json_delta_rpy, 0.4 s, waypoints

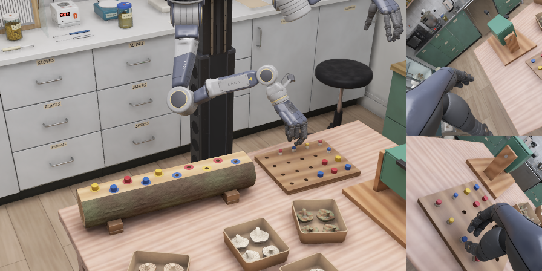R 479 -11 925, 0 0 -100, 94 33 0, 15, tips 15 32 125, 23 62 125, 6 62 125, -10 40 66, -22 39 60. L 458 320 1237, 0 0 -100, -100 0 0, 96, tips 15 12 123, 21 -106 124, 4 -106 125, -13 -107 122, -28 -104 102. Base. Camera 1801 -1053 1915, -76 40 -51, 47 88 -1

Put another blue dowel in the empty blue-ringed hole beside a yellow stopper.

{"right": {"position": {"x": -0.9, "y": 0.4, "z": -25.2}, "grip": 0.04, "thumb": {"thumb_x": 0.0, "thumb_y": 6.5, "thumb_z": 0.0}, "index": {"index_x": 0.0, "index_y": -5.4, "index_z": 0.0}, "middle": {"middle_x": 0.0, "middle_y": -5.0, "middle_z": 0.0}, "ring": {"ring_x": -0.1, "ring_y": 0.0, "ring_z": 0.1}, "little": {"little_x": 0.3, "little_y": 0.0, "little_z": 0.1}}, "left": {"position": {"x": 0.1, "y": 0.1, "z": -0.1}}}
